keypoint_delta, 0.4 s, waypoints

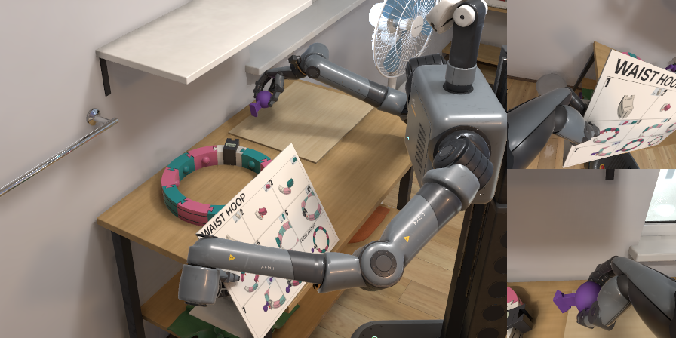R 14 1070 1962, -48 80 -36, -61 0 79, 47, tips 17 11 124, 26 74 125, 6 74 124, -14 43 56. L -71 1057 1109, 67 50 55, 74 -51 -44, 0, tips 17 -39 124, 24 -52 125, 6 -53 124, -13 -54 121. Camera 1205, -1 57 82, 100 2 0

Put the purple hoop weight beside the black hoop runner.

R408533468539472460526472403t505536492i498482496m500482495r500500500 L500500500501499499501499499t507468484i498520491m500509495r500504498
